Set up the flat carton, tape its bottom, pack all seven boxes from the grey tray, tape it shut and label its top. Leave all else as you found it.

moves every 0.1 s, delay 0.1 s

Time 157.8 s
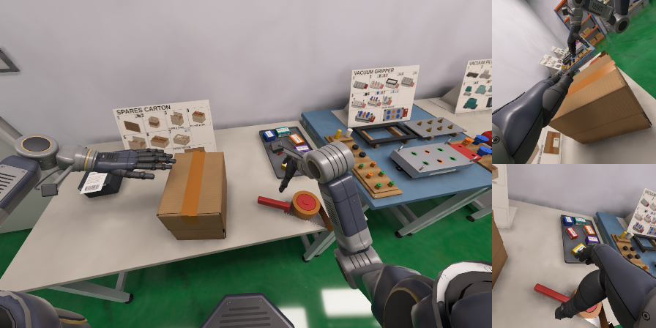C547 R531610342473596508528500596096t515488623i521606624m504607625r487607621l472604602e571623278 L423608334533594512409535477030t555396574i527356597m505347602r482355597l460377585e374576250 E497547

hold
hold
hold
hold
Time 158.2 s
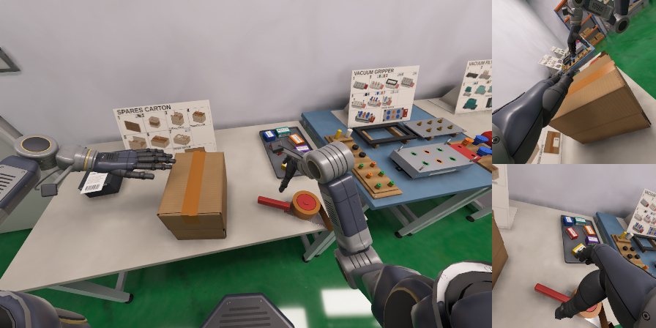C547 R531610342473596508528500596096t515488623i521606624m504607625r487607621l472604602e571623278 L423608334533594512409535477030t555396574i527356597m505347602r482355597l460377585e374576250 E497547

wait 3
R501502499 L501502499
R501507499e500508500 L501507499e500508501
R501512499e500512502 L501511499e500513501
R501510499e501511503 L501509499e500511501
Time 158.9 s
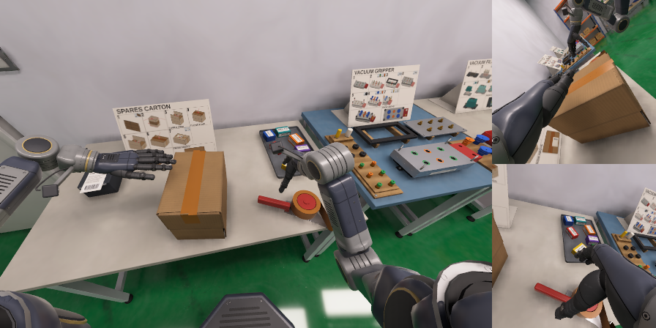C547 R531610342473596508528500596096t515488623i521606624m504607625r487607621l472604602e571622278 L423608334533594512409535477030t555396574i527356597m505347602r482355597l460377585e374576250 E497547

L501503499
L501500499
hold
hold
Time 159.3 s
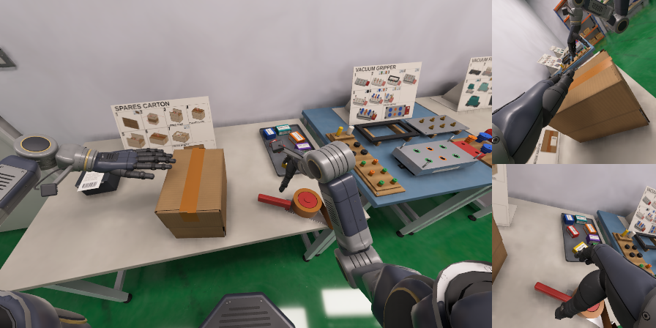C547 R531610342473596508528500596096t515488623i521606624m504607625r487607621l472604602e571623279 L423607334533594512409535477030t555396574i527356597m505347602r482355597l460377585e374576250 E497547

hold
hold
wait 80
R499517500t500511501i500490501m500494500r500494500l500496502 L500504499
R499535500t500517501i500484501m500488500r500487500l500491505 L500508498
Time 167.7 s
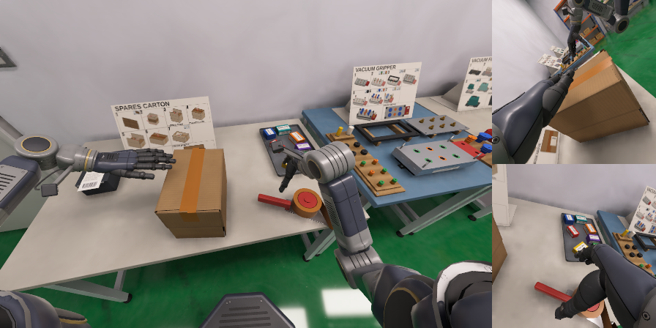C547 R531611342473596508528500596096t515488623i521606624m504607625r487607621l472604602e571623278 L423608334533594512409535477030t555396574i527356597m505347602r482355597l460377585e374576250 E497547

R498541500500499500500t500516501i500486501m500488500r500488500 L500510498
R499540500t500514500i500488500m500488500r500488500l500494503 L500510498
R499541500t500514500i500488500m500488500r500488500l500491503 L500510498
R499541500t500506500i500489500m500488500r500488500l500490502 L500510498
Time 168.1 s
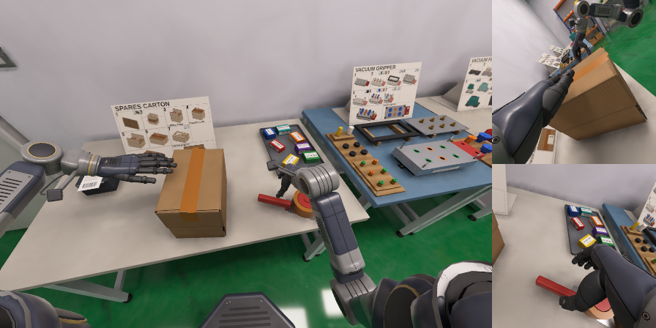C547 R530629343473596507527500596065t515509624i521587625m504591625r487591621l472595607e566630263 L422612334533594512409535477030t555396574i527356597m505347602r482355597l460377585e375579249 E497547

R499536500t500505500i500495500m500488500r500488500l500490501 L500511498
R499532500t500503500i500496500m500495500r500495500l500494500 L500511499e501502500
R501530500m500495500r500496500l500494500 L501511499
R501528499t500501500m500499500 L501512499
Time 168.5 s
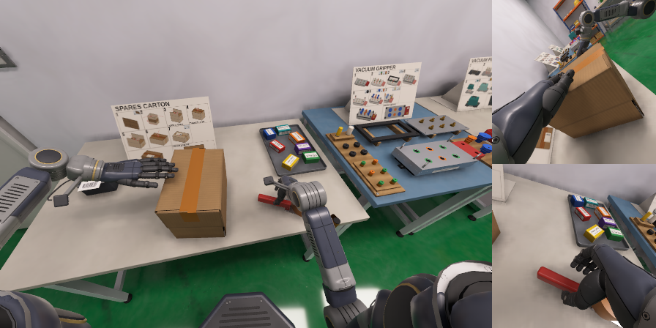C547 R530645343473596507527500596048t515516624i521578625m504579625r487579622l472583609e559633250 L422618333533594512409535477030t555396574i527356597m505347602r482355597l460377585e376582249 E497547

R501519498t500509499i500494499m500496499 L501513499
R501509499t500503500i500498500m500499500 L501513499
R502505500t500509499i500495500m500497500 L501513499
R501505499t500496501i500503501m500500501 L501513500
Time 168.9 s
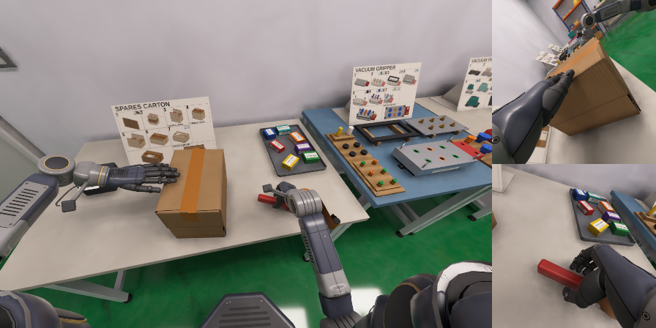C547 R530652343473596507527500596039t515521624i521574625m504576625r487577622l472579609e555634244 L422624333533594512409535477031t555396574i527356596m505346601r482355597l460377585e377584249 E497547

R501503499i500503500 L501510499i500503503
Rm500501500 Lt499499500i500504504m499502503r500502502
Li500504504r500503503
Lt500500501m499504505r500504504
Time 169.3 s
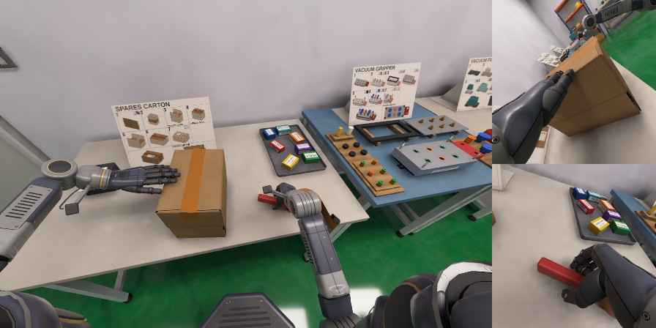C547 R530653343473596507527500596043t515518625i521576625m504576626r487577622l472579609e554634243 L422625334536593513410538477033t555395574i527353593m505343597r482353594l460377585e377587249 E497547

Rt500505500i500496500m500495500r500496500l500495500 Li501503504m499505506
Rt500506500i500495500r500495500l500494500 Lt501501501i500505506m499506507r500503504
Rt500506500m500495500r500495500l500494500 Lt499500501i500506507m500506508
Rt500505500i500495500m500495500r500495500l500494500 Lt501501501i501505506m500507508r500503504
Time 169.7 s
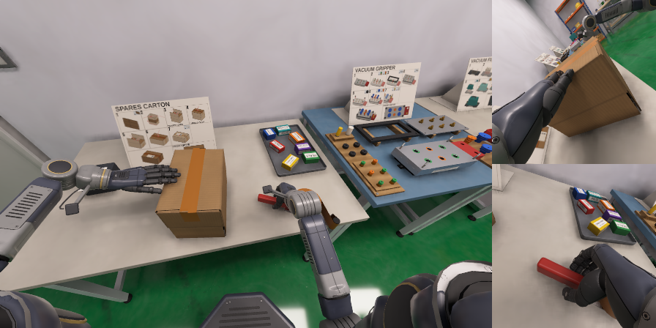C547 R530653343473596507527500596035t515522625i521572625m504572625r487573622l472574609e555634243 L422625334536592513410538477032t555395574i527354593m504344598r482353595l460377585e377587249 E497547

Rt500505500i500495500m500495500r500495500l500494500 Lt502501501r501505506
Rt500505500i500495500m500495500r500495500l501495500 Li501505506m500506507
Rt500505500i500495500m500495500r500495500l501495500 Lt502502501i500506506m499508509r501505506
Rt500505500i500495500m500495500r500495500l500495500 Lt500501501i500506507m499508509
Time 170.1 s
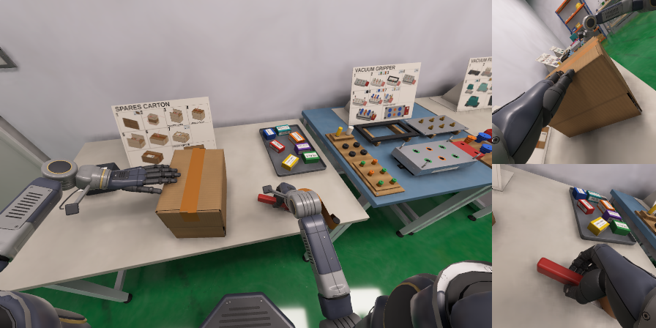C547 R530653343473596507527500596024t515528625i521567625m504566625r487567622l472568609e554634243 L422625334536592513410538477032t556396574i527354594m505344599r482354596l460377585e377587249 E497547

Rt500500499i500495500m500495500r500495500l500495500 Lt500501501r500505506
Ri500495500m500499500r500495500l500495500 Lm499508509r500505505
Rt500509498i500497499m500498499r500494500 Li500507508m499509509
Rt502523493i500493497m500496498r500496500
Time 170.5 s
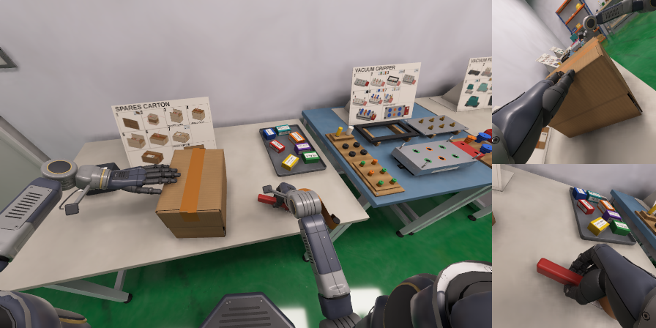C547 R530653343473596507527500596020t515527624i521562626m504562626r487561622l473562609e554634244 L422625334537592513411539477032t556397575i527355595m504345600r482355597l460377585e377587249 E497547

Rt503534487i500488495m500492496r501496499l499500500 Lm500509509
Rt504535485i499486494m500491496r501494498 Li501507507m500509509
R498500500t503533486i499485494r501493497l500499500 Lt500499499i501507508
R487500503 Lm500509509r501504504
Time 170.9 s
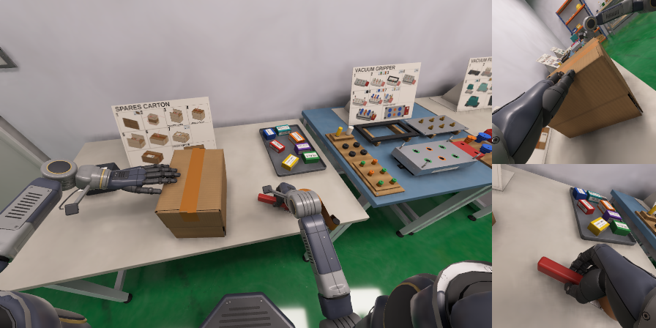C547 R530653343474596507527500596016t516531624i521562625m504562625r487561622l472562609e554634244 L422625334537592513411539477031t556397575i527356596m504346601r482356598l460377585e377587249 E497547

R474499507 L499507499m500509510
R467498508t502529488i500486495m501492497r501495498l500498500 Li501507507r501504504
R466495509501500502500t500523492i500489497m501494498r500497499l500499500e514497529 Lt499500500r501504505
R464485510502500507500t500524491i500488496l500499500
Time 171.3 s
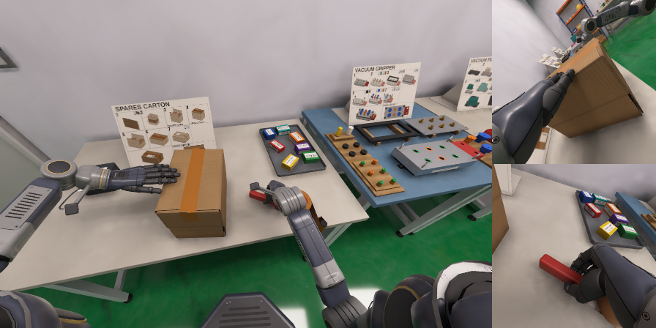C547 R518653346473596507527500596016t517531624i521563625m504562625r488560622l473560609e558633250 L422625334537592513411539477030t556396574i527356596m504346602r482356598l460377585e377587249 E497547

R465475510503500512500t500527489i499486495m500493497
R473469506504498515500t500530488i499483494m500491496r501495498l500499500 Lr501504504
R485467501505496517500t500530487 Li500507507
R494467495504494517500i500481493 Lr501503503
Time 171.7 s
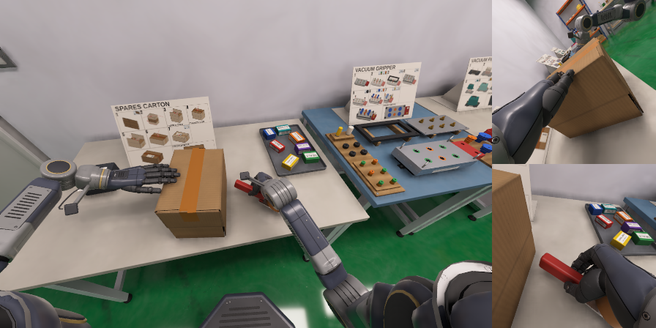C547 R505642350456589511525501597016t517533624i520564625m504562626r487560622l472559609e562631261 L422624334537592514411539477030t555396574i527356596m505346602r483356598l460377585e377587249 E497547

R499468492504494517500
R501469491504494517500
R501471489504494517500
R502472489503495517500t498529488m501490495 Lm499509509
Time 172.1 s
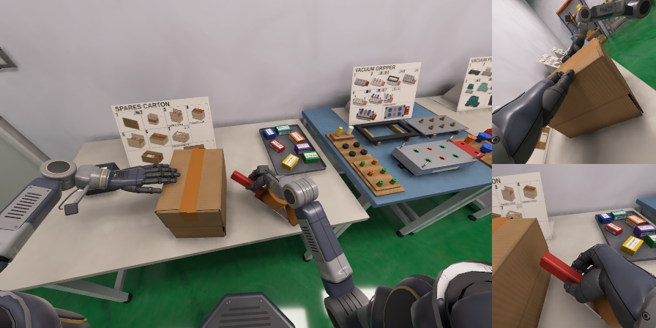C547 R503628346433574510516501599015t518533624i520564625m504562626r487560622l472559609e561633255 L422624334537592514411539477030t555396574i527356596m505346602r483356598l460377585e377587249 E497547

R504474489502495517500 Li500507508
R511476490502495517500
R519478491502495517500 Lr500502503
R524480492501495517500 Lm499510509
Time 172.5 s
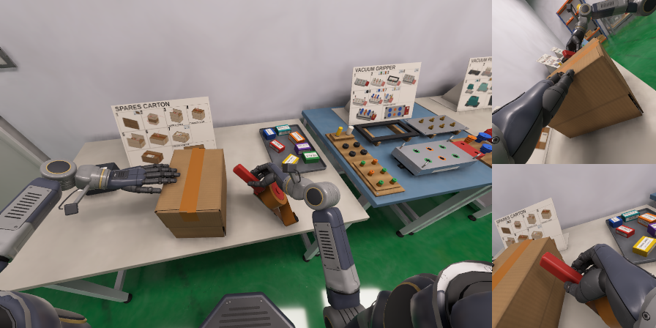C547 R506616342416554507508500600016t517533624i520564625m504562625r487560622l472559609e558634249 L422624334537592514411539477030t555396574i527356597m504346602r483356598l460377585e377587249 E497547

R525482493501495517500 Li500507507
R527483495501496518500 Lr501504504
R528484496501496518500 Lm500510510
R530485500500496518500t497529488l501500500
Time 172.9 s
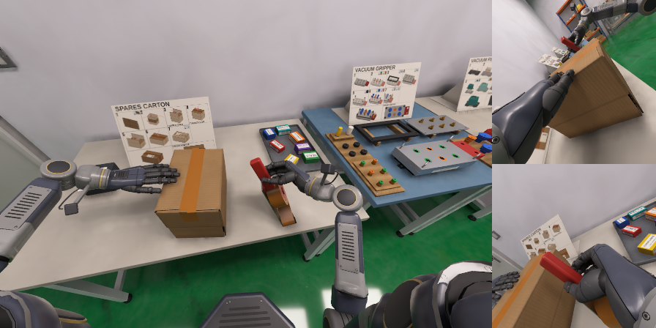C547 R516608339404529502502500600016t517532624i520564625m504562625r487560622l472559609e555634246 L422624334537592514411539477030t555396574i527356597m504347602r482356599l460377585e377587249 E497547

R532484505500496517500 Lr501501501
R534482511500497517500 Lm500510510
R535480518500497517500e526495519
R536480525499498516500e531493524
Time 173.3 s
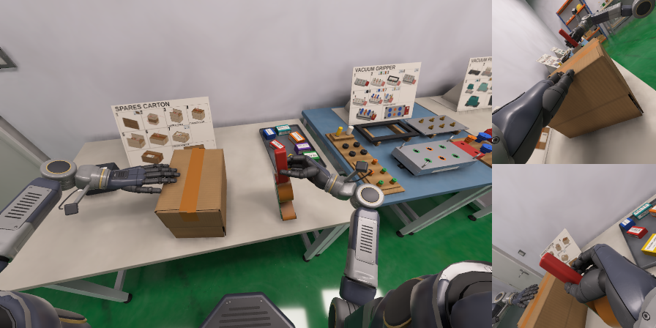C547 R530600342400503497497500600016t516532624i520563625m504562625r487560622l473559609e559633249 L422624334537592514411539477030t555396574i527356597m504347602r483355598l460377585e377587249 E497547

R536481530499499515500 Le497492502
R533482534500499513500 Lm499511511
R530483536500499512500 Li500508508
R520484535500500510500 Lr500502501
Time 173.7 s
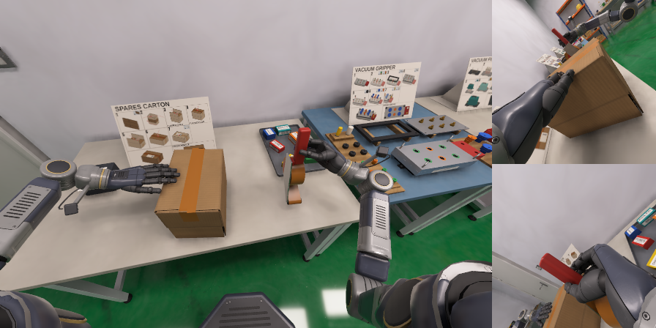C547 R546591356402482494494500600016t516532624i520563625m504562625r488560621l473559609e572629261 L422624334537592513411539477030t555396574i527356597m504347602r483355598l460377585e377586249 E497547

R506485532501500507500i500483494m501491496l499499500
R482485527502501503500
R461486522503501501500 Li501507507r501503503
R451486519504501499500r500497499l500501500 Lr501502502
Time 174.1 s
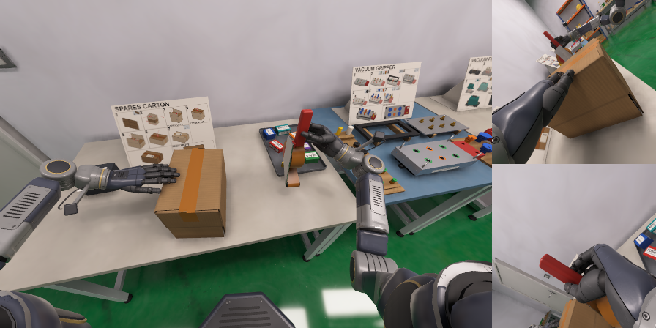C547 R544585369404474494494497600016t516531624i520563625m504562625r488560621l472559609e577623273 L422624334537592513411539478030t555396574i527357597m504347602r482356598l460377585e376586248 E497547

R450486518504501499500 Lm500510511
R451486518504501499500e491493518
R451486519504501499500e491492520
R452486519504501498500 Lr500501502
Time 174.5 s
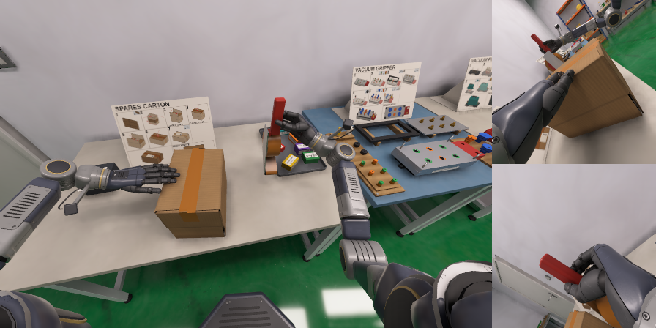C547 R524579378403475493495491599016t516532624i520563625m504562625r487560621l472560609e573621281 L422624334537592513411539477030t555396574i527357597m504346602r483356598l460377585e377586248 E497547

R451486519504501498500 Lm500511511
R451486519504501499500 Lr500502503
R452486519504501499500 Lr500501502
R452486518504501499500 Lr500500501
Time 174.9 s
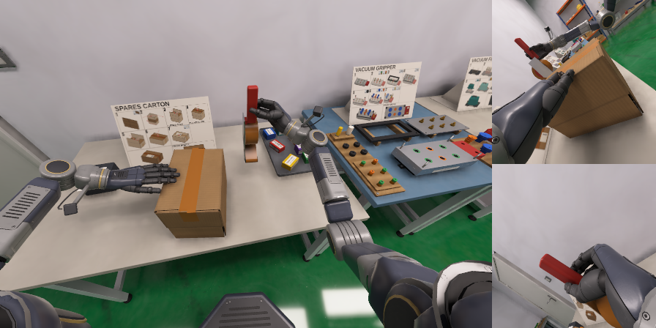C547 R503574387403477492495486599016t516532624i520563625m504562625r487560621l472560609e566616291 L422624334537592514411539477030t555396574i527357597m505347602r483356598l460377585e377586248 E497547

R452486517504501499500 Li500507508m499511510
R450487510504501499500e476484518 Lr499500500
R449488502 Lm499510510
R448489497502501499500 Li500507507m499510510r500501501
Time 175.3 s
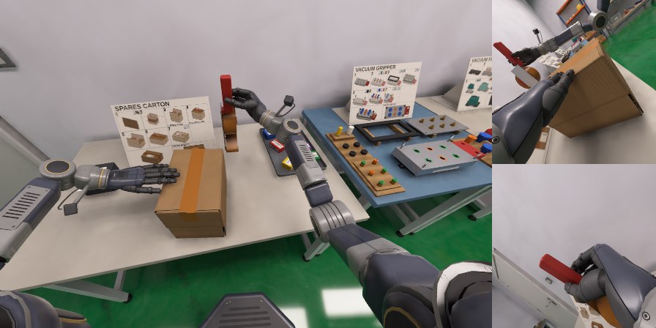C547 R482569394403479491495481598016t516531624i520563625m504562625r487560621l472560609e556609301 L422624333537592513411539477030t555396574i527356597m505347602r482355598l460377585e377586248 E497547

R448489494 Li500507508r500501500
R449493488 Lr500501501
R455497483 Li500506507r500500499
R473499486 Li500507507
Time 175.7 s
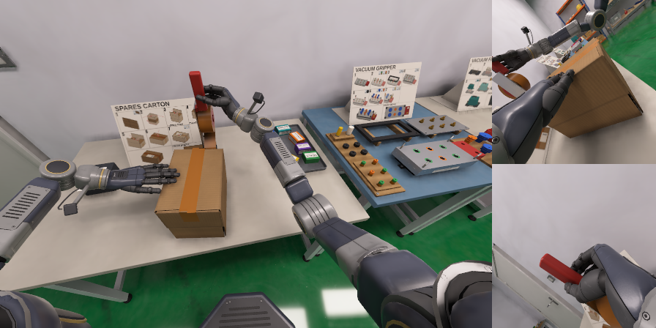C547 R459566390402480491496480598016t516531624i520563625m504562625r487560621l472560609e545605303 L422624334537592514411539478030t555396574i527356597m504346602r482356598l460377585e377586248 E497547

hold
Lr500500498
Li500506506r500500498
R501499499501500500500t497530488i501483494l500499500 Li500507506r500500498
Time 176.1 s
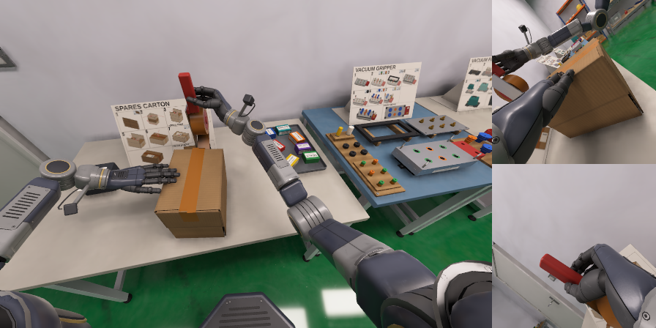C547 R455566388402480492496480598016t516531624i520563625m504562625r487560621l472560609e541606302 L422624334537592514411539478030t555396574i527356597m504347602r482356598l460377585e377586248 E497547

R500498499 Lr500499497
R501499493500501500500e506503498 Li500507507r500498496
R502499481498502500500e516510493 Lr500498495
R502500473496503500500e523514490 Lm500511510r500497494
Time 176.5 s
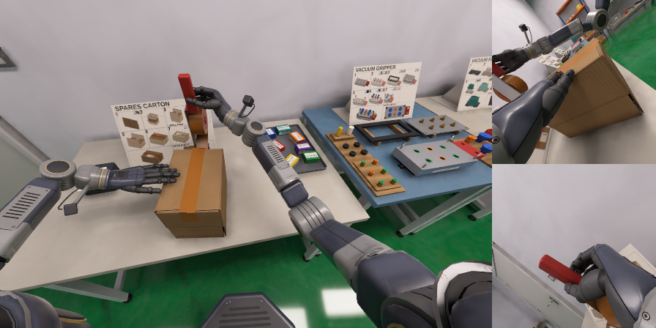C547 R455566386402480493497480598016t515531625i521562625m505561625r487560621l472559610e542607301 L422624333537592514411539478030t555396574i527356596m504346602r482355598l460377585e377586248 E497547

R502499470496503500500e527510493 Li500508508r500497494
R502499476495502500500e529501500 Lr500501501
R501499485494501501500t501532487i499487495m500492497r501495498l501498499 Li500509509m500512511
R500498489494499501500i499489496l501496499e517492505 Li501508508m500512512
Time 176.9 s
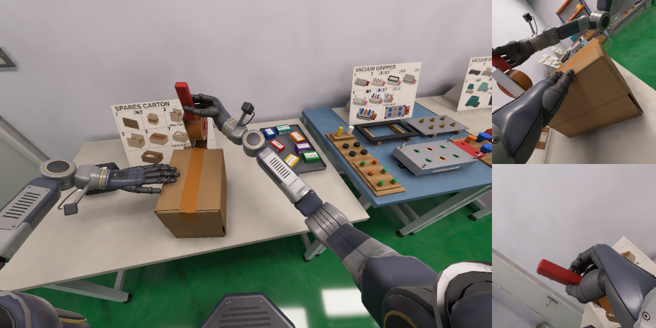C547 R456566376402480499501487599016t511529625i522560624m505561625r487563622l472563610e554611299 L422624334537592513411539477030t555396574i527356596m504347601r482353594l460377585e377586248 E497547

R499498491493498501500t505533486i499490496m500493497l501493498e499504496 Lm500512512r500502503
R500499492490499500500e485514488 Li500508508
R500500491488500500500t508534487i499492497l501492498e480516484 Li500508509r500500501
R502500493489501500500t511534487i500494498r500492497e484512487
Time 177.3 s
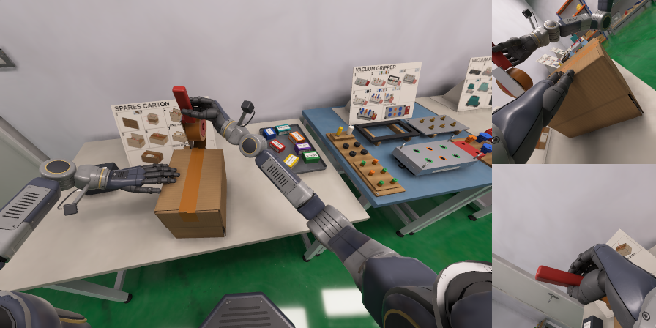C547 R455566372402480500500497600016t507528624i521557623m504561625r487565622l472568610e555612298 L422624333537592513411539477030t555396574i527357596m505347602r482355597l460377585e377586248 E497547

Rt513535487i500496499r500492497l500490498e491506494 Li500509509
Rt515535487l498490498 Li500509509
Rt516535486
Rt517535486r500492497
R500498495498499501500t518536486l497490498
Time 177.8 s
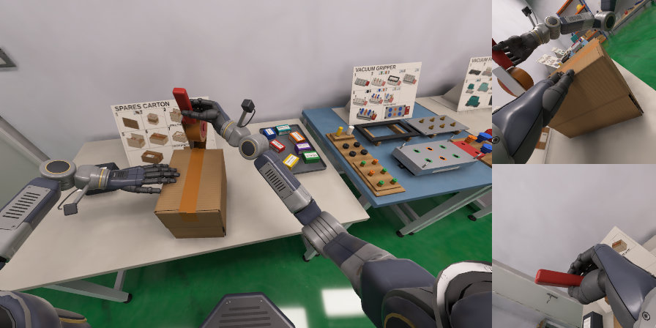C547 R456566371402480502501502600016t506528624i521557624m504562625r487567622l473570610e552615294 L422624333537592513411539477030t555396574i527357597m504347602r482355597l460377585e377586248 E497547

R500494489502499501500t518536486
R501492484506500501500t519536485r500492497l497490499
R501492481509500500500t520536485l497491499
R501493480510499500500t520536485r500493498l496491499 Li499508509
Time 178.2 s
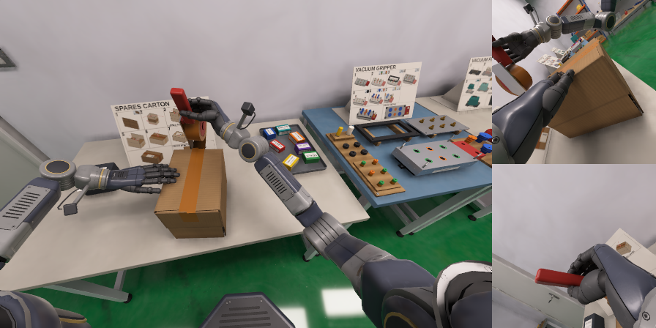C547 R456564367402479500501494600016t507528624i521557624m504562625r487567622l473570610e553616293 L422624333537592513411540478030t555396574i527357597m505347602r482355597l460377585e377586248 E497547

R500492481511499500500t520535485e519493506 Lm499511512
R500492482512499501500t520535485i499494498l496490499
R501495483512499501500t520535485 Li500507507
R503498484512500500500t520535485 Li500507508m500513512
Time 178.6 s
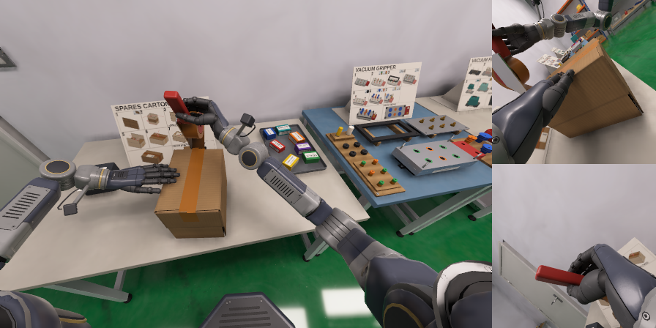C547 R455561359402480495501473596016t510529624i521559624m504563625r487567622l472569610e564611297 L422624333537592513411540478030t555396574i527356597m504346602r482355597l460377585e377586248 E497547

R503499484512499500500i499492497l497490499 Li500507507m500514513
R503499483512498501500 Lm499513512
R504499484512498501500 Li500508508m499511511
R504499483510497501500t517534485i500490496r500494498l497491499 Li500507507
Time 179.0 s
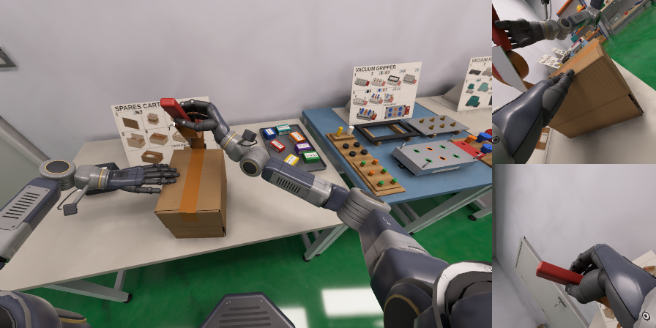C547 R456560352402481490500452588017t513530625i521560625m504563625r487565621l472566610e574599304 L422624333538592514411540478029t555396574i527357598m504347603r482355597l460377585e377586248 E497547

R504499481508497500500 Li500507506m500510510
R503498477505498500500i500489496l497494499 Li500507506
R502501476502499500500e506510491 Li500506505m500510509
R502505473501500500500t512532486i498487496m500491497l497497499e505515487 Li501506505m500509509
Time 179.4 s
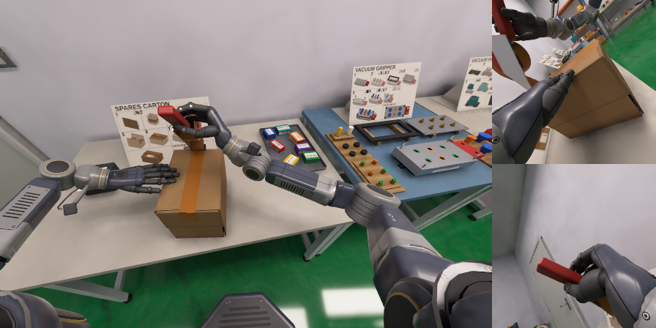C547 R457560343403483483497438579016t517531625i522562625m505563625r487563621l472562610e577596304 L422624334538592513411540478029t555396574i526358599m504348603r482355597l460377585e377586248 E497547

R503511466503500500500 Li501505504
R503514461505500500500t510531486i498485495l498497499 Li501504503
R503514459505500500500 Li501503502m501509508
R502514458505500500500m500490496l499494499 Li502502501m501508508
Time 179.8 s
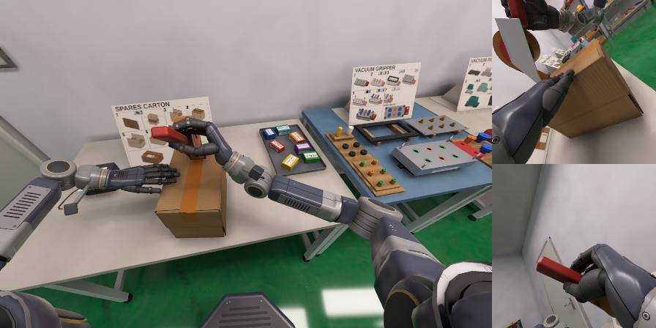C547 R458563329403484482498432573016t518531625i521562625m505563626r487563621l471563610e580604298 L422624334538592513411540478029t555396574i526357598m504347603r482355597l460377585e377587249 E497547

R502514458505500500500 Li502502500m501509508
R502515459505500500500e506514481 Li502502500
R503515459505499500500e507512482 Li501501499
R503517460507499500500e506510483 Li501502500
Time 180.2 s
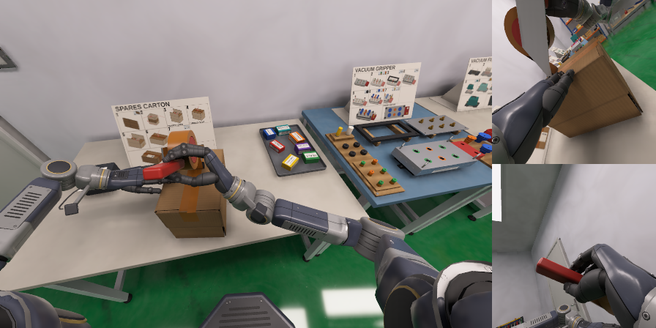C547 R460568310403485480499424565016t517531625i521562625m505563626r487564621l472564610e582611289 L422625334537592513411539477031t555396574i527355595m505346600r482354596l460377585e377586249 E497547

R502521462509500500500t510532486i500488495m500491496l500493498e506507486 L500505499498500505500i501503502
R502525464510500500500e506504490 Li501503503r500502502
R502527465510499500500e505502493 Li500502504m500511512
R502527465511499501500e503502494 Lr500502503
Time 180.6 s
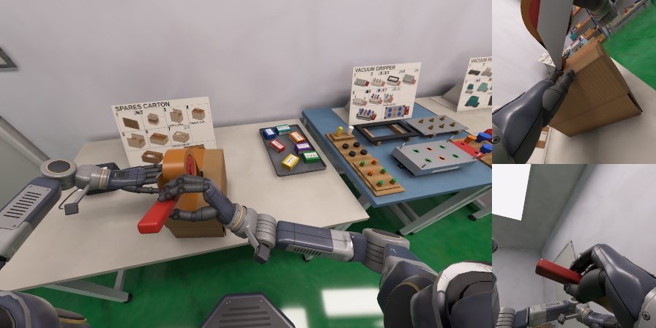C547 R461576293403488478499414551016t516530625i521561625m505562625r487564621l472565610e585614284 L422625334536592513411538477031t555396574i528356593m505345600r482354596l460377585e377586249 E497547

R502528465511500501500e502502495 Li500503504r500502503
R502528465511500500500e501503495 Li500504504m500512513r500503503
R502527466511499500500i499490497r501495499 Li499504505m500513513r500502502
R502527467512499501500 Lm500513513r500502503
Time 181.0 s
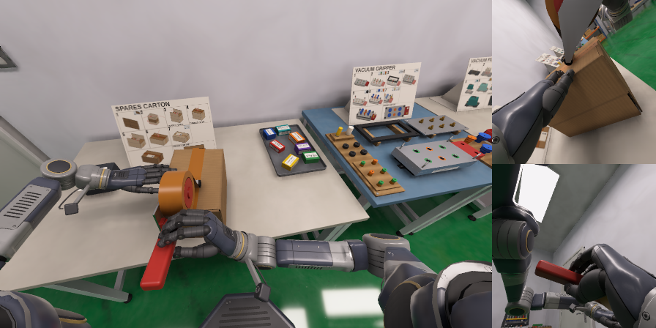C547 R461588277403492476500405532017t515530625i522560624m505562625r487564621l472566610e586615282 L422625334536592513411538477031t555396574i528356594m505345600r483354597l460377585e377586249 E497547

R502528468512499501500 Lr500503503
R502529472513499500500 L500507499i500502503r500503503
R502530478514500500500 Lm500513513r499501501
R501530483515500501500 Li500503504r500502503
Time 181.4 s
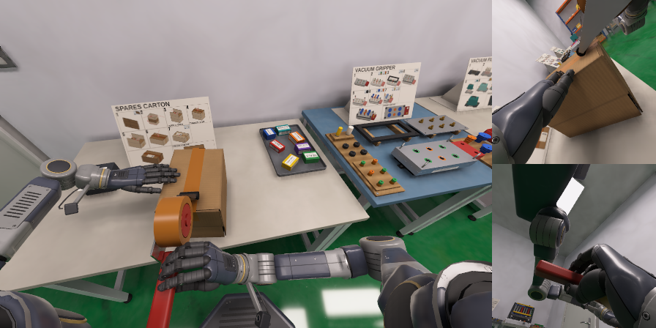C547 R462600264403496474501400510017t515530625i522560625m505562625r487565621l472565610e584616281 L422624334536592513411539477031t555396574i527356595m504346601r482355597l460377585e377586249 E497547

R501529487515499501500 Li499504505r500503503
R501528491515499501500 Li499505506r500502502
R501527497514500501500 Lm500514513
R500526501514500501500 Lr500503503
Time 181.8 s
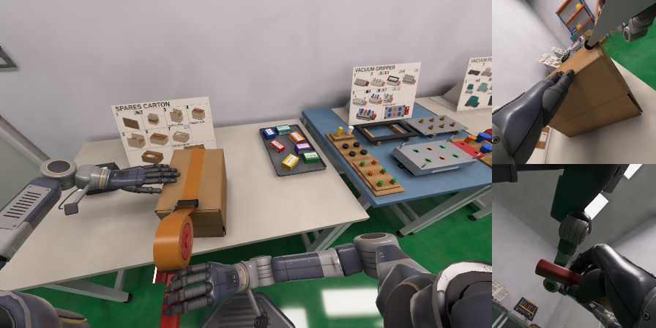C547 R463614258404502474503401483017t516530625i522561625m505562625r487564621l472564610e582616283 L422624334537592513411539477031t555396574i527356596m504346601r482355597l460377585e377586249 E497547

R500526502514500500500l501493498
R500526502513500500500 Li500505506
R500525502513500501500
R500524504514500501500
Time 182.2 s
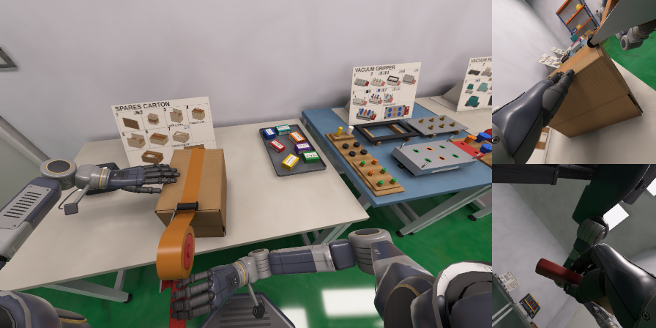C547 R463625259403507475504408461017t517530625i522561625m505562625r487563621l473563609e579616286 L422624334537592513411539478030t555396574i527356596m504347602r482356598l460377585e377586249 E497547

R500523506514500501500i499489496l500495499 Lm501514513r501502502
R500522504513500501500
R501521500511500500500
R501521498506500500500 Li499505505r501502503
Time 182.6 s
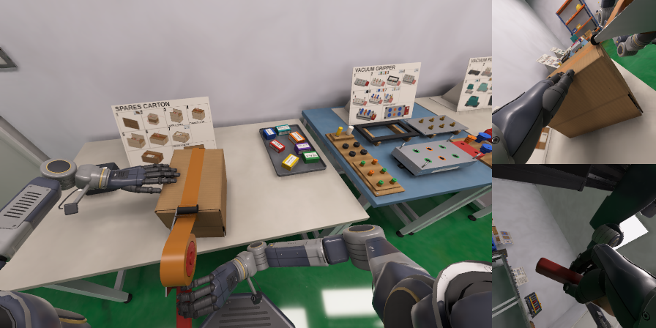C547 R462636261403511477506420441016t518530625i522561625m505562625r487563621l473563609e576615288 L422624334537592513411539478030t555396574i527356597m504347602r482356598l460377585e377586249 E497547

R500521499t507532487i499487496r500496499
R500521500499501500500 Lm501513513r500502502
R500520503
R500515503t505531487i498486494l500496499
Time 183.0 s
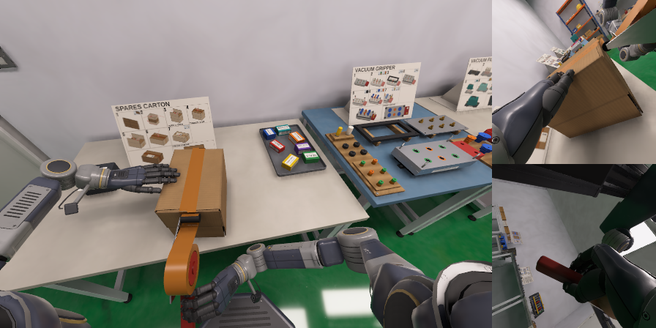C547 R463646260403512477506424435016t519531625i522562626m505562625r487562621l473562609e573618287 L422624334537592513411539477030t555396574i527356597m504347602r482356598l460377585e377586249 E497547

R500506503
R500500503
Lr501502503
hold
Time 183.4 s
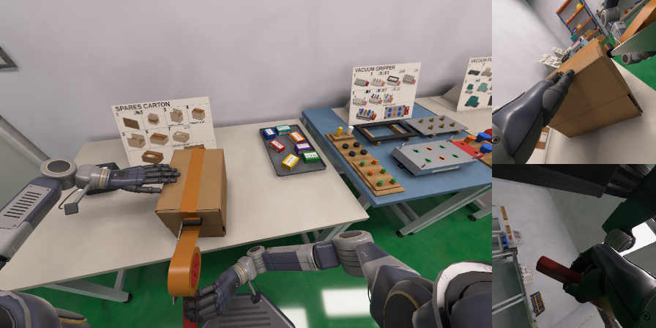C547 R463650260403512478506424435016t519531625i521562625m505562625r487562621l473562609e571619285 L422624334537592513411539477030t555396574i527356596m504346602r482356598l460377585e377586249 E497547

R500493500t504531487i500487495 Lr501502502
R501484495 Li500505505
R501478492 Lm501513512
R501476491
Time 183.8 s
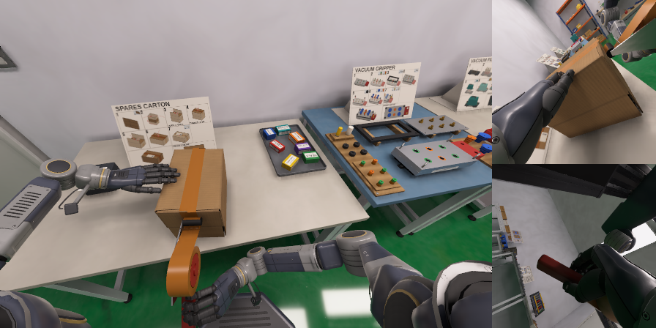C547 R463647258403512478505424435016t520532624i521563625m504562625r487561621l473560608e572619285 L422624334537592513411539477030t555396574i527356596m504346602r483356598l460377585e377586249 E497547

R501476490t501529488i499484495m500491496r501497499 Li499505506m501514512
R501475491t499529488i499483494r501497499l499501501 Li499506506r500502503
R501475491t497528488i499482494r500499500 Li499505506
R501474490499500500500 Lm501515513r500501502
